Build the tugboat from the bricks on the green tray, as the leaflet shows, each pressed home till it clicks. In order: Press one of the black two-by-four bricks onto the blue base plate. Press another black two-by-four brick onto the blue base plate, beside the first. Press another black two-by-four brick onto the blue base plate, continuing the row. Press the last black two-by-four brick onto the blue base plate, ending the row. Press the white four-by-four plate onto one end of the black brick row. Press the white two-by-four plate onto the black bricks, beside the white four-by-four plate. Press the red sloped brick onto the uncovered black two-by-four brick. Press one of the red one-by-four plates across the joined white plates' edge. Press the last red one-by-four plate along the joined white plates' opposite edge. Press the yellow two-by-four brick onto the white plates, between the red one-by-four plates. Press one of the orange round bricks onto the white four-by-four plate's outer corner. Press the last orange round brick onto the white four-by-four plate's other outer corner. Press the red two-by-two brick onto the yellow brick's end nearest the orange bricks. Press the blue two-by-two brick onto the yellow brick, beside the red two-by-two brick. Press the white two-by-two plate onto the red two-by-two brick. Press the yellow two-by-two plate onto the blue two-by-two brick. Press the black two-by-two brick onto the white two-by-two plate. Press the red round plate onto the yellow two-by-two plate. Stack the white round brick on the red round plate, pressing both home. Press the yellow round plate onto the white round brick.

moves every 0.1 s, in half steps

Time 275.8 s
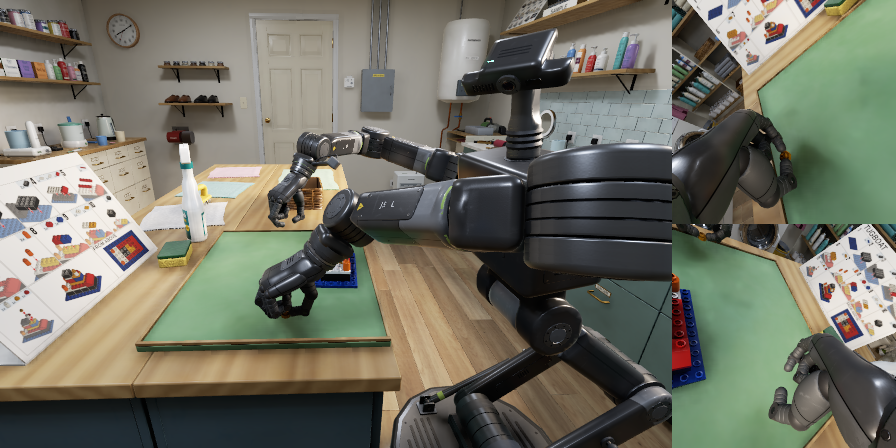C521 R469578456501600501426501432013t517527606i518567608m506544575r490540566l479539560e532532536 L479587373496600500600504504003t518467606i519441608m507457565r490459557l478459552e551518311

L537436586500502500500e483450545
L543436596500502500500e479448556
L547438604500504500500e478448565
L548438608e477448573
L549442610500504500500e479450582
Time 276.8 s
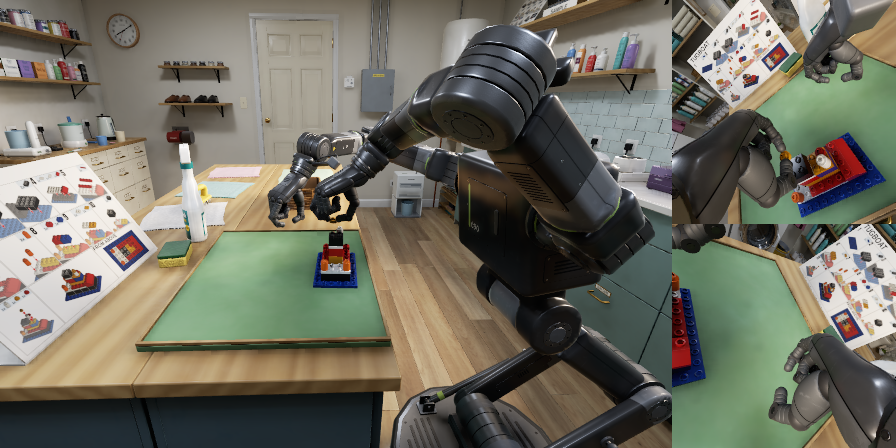C521 R469578456501600500426501432013t517527606i518567608m506544575r490540566l479539560e532532536 L500563423496600500600504499003t518467606i519441608m506456563r490458556l478458551e542496347

L524510548
L513518525
L508516509
hold
hold
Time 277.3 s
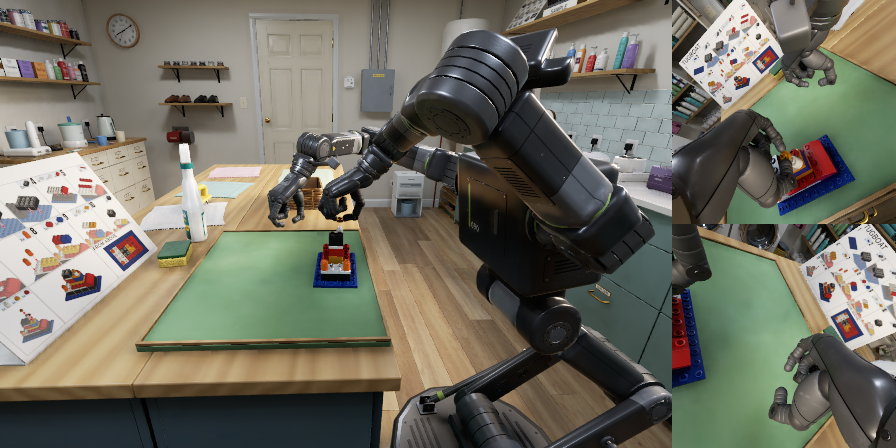C521 R469578456501600501426501432013t517527606i518567608m506544575r490540566l479539560e532532536 L503566430496600500600504499003t518467606i519441608m506456563r490458556l478458551e539496354

hold
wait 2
L500498497
L501498494
hold
hold
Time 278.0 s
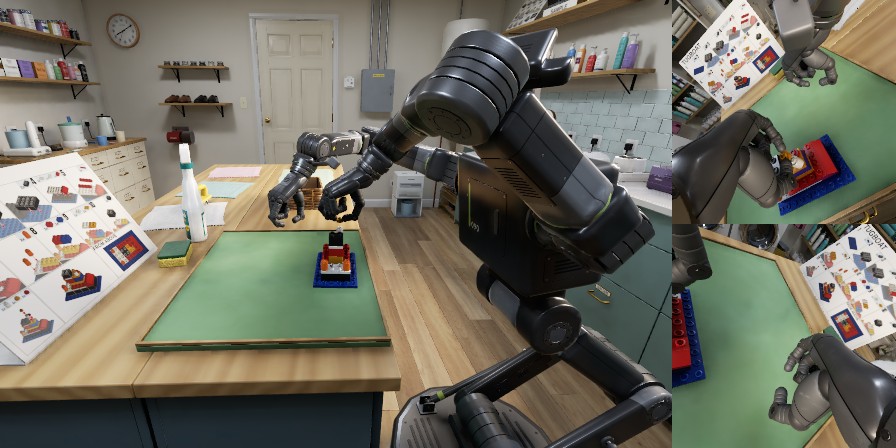C521 R469578456501600500426501432013t517527606i518567608m506544575r490540566l479539560e532532536 L503566430496600500600504499003t518467606i519441608m506456563r490458556l478458551e539496353

hold
L502504499
L502510499
L502514499
L500512497
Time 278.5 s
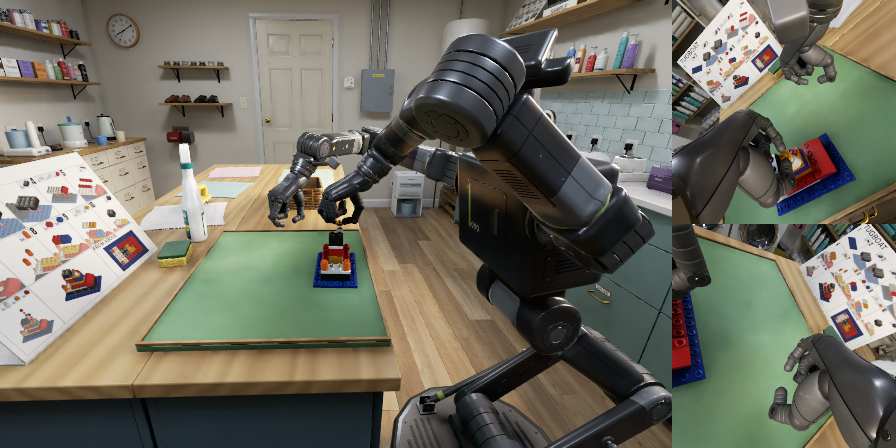C521 R469578456501600500426501432013t517527606i518567608m506544575r490540566l479539560e532532536 L502568430496600500600504499003t518467606i519441608m506456563r490458556l478458551e539497353

L505506496
L507502496
L503498497
L497498500
L498498501
